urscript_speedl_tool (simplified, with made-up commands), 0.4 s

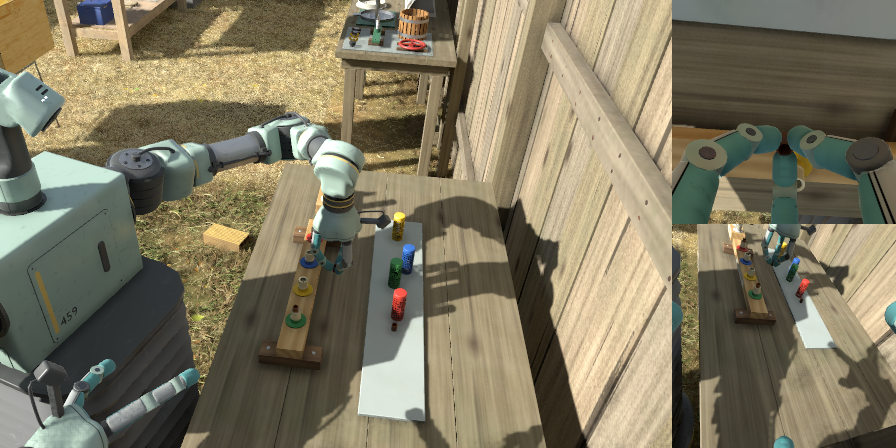R -202 597 425, 49 35 80, 82 12 -56, 142, tips 0 -82 147, 71 41 147, -71 41 147. L 32 762 892, 1 100 0, 47 -1 -88, 7, tips 0 11 146, 9 -5 147, -11 -5 146. Base. Camera 877, 2 59 80, 100 -4 0

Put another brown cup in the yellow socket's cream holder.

right: speedl(in_tool([0.000, 0.000, -0.001, 0.00, 0.00, 0.00]), a=5)
right: rq_move(0)
right: set_thumb([0.000, 0.000, 0.000])
right: set_index([0.000, 0.000, 0.000])
right: set_middle([0.000, 0.000, 0.000])
left: speedl(in_tool([-0.099, -0.038, 0.000, 0.00, 0.00, 0.00]), a=5)
left: rq_move(255)
left: set_thumb([0.000, 0.000, 0.000])
left: set_index([0.000, 0.000, 0.000])
left: set_middle([0.000, 0.000, 0.000])
set_base([0.000, 0.000, 0.000])
